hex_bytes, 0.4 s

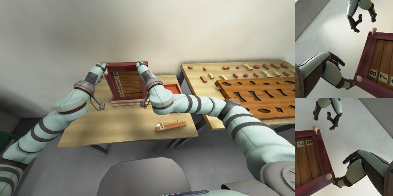R -15 284 379, -5 45 89, -52 -77 37, 33, tips 12 8 104, 13 70 105, 5 37 62. L -195 281 364, -9 44 89, -45 78 -43, 32, tips 13 -9 104, 13 -70 105, 5 -37 62. Base. Camera 1345, 1 80 60, 100 -2 0

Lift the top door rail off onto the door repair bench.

7D48BC7F1A849BA9B99798008008008008008008008008007D57557E955E9B5644999800800800800800800800800800800800800
